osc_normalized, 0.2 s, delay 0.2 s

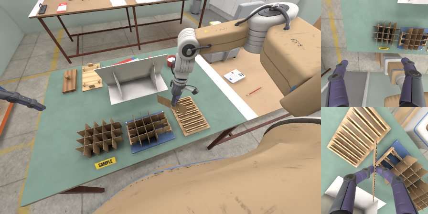R 397 -264 166, -1 4 -100, -57 82 4, 0, tips 0 -7 145, 0 7 146. L 384 255 415, 0 0 -100, 0 -100 0, 126, tips 0 75 146, 0 -74 147. Base. Head -25 55. Camera 83 -31 678, 52 -24 -82, -42 -91 0

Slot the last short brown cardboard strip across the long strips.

[-0.083, 0.192, -0.006, -0.010, -0.004, -0.360, 0.99, 0.000, 0.000, 0.000, 0.000, 0.000, 0.000, 0.000, 0.000, 0.000, 0.000, 0.000, 0.000, -1.00, 0.000, 0.000, 0.000, 0.000, 0.000, 0.000, 0.000, 0.000, 0.000, 0.000, 0.000]
